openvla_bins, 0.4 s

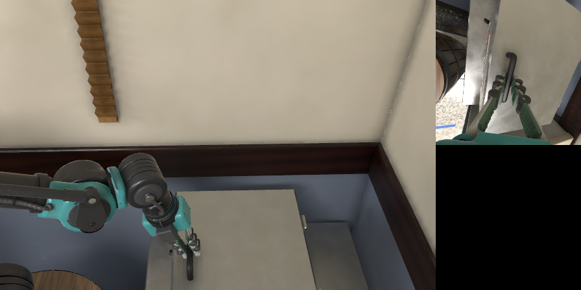R -61 225 967, 28 64 72, 96 -24 -16, 13. Camera 1107, 1 -76 -65

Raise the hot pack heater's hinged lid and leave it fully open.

133 112 114 128 128 128 0
